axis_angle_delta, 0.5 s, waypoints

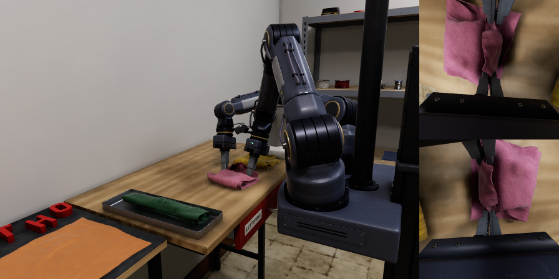R 453 -73 829, -14 29 -95, -3 96 29, 2. L 347 -73 825, 11 34 -93, 2 -94 -34, 4. Base. Camera -111 920 1219, 52 -82 -24, -85 -53 -3

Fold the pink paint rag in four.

right position: 0.1 -0.8 0.2; rotation: 0.33 0.94 0.00 0.1; gripper: 2.0
left position: -0.2 -0.8 0.2; gripper: 2.5
base: 0.0 0.0 0.0
